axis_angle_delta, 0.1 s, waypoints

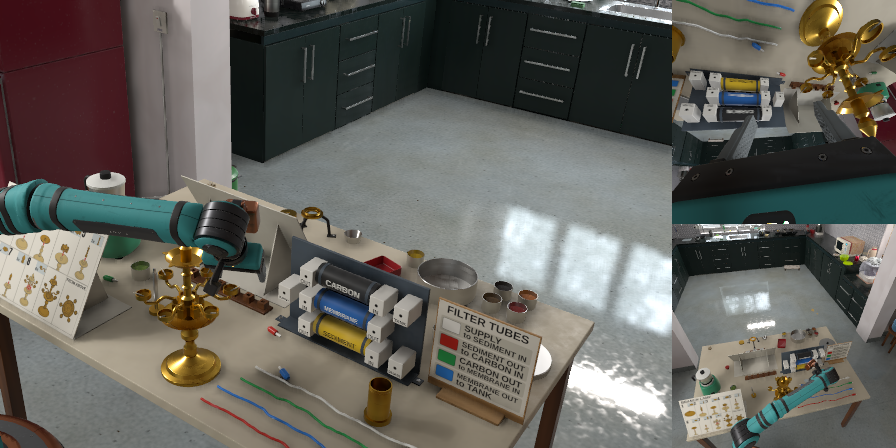R 587 -453 357, 42 45 -79, -73 68 0, 80. Base. Camera -71 -1615 1173, 54 70 -46, 81 -59 5

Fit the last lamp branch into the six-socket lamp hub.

done
